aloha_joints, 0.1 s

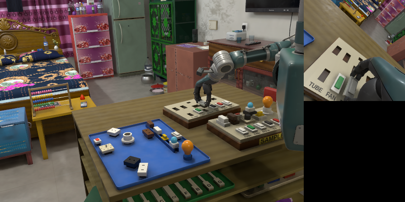R joints 85 106 -93 129 50 -70 75, 374 -455 91, 0 0 -100, 74 -68 0, 44, tips 15 17 124, 24 75 126, 6 75 125, -10 43 56, -22 42 51. Torso joints 593. Base. Camera 189 749 528, 32 -89 -33, -95 -32 -6
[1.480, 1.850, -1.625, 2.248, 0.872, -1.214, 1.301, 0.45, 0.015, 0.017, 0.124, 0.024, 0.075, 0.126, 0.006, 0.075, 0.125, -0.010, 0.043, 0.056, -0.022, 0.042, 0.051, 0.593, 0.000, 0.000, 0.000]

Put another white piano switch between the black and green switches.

[1.458, 1.889, -1.655, 2.224, 0.849, -1.138, 1.283, 0.30, 0.016, 0.034, 0.122, 0.023, 0.066, 0.124, 0.006, 0.066, 0.123, -0.010, 0.043, 0.056, -0.021, 0.042, 0.051, 0.593, 0.000, 0.000, 0.000]
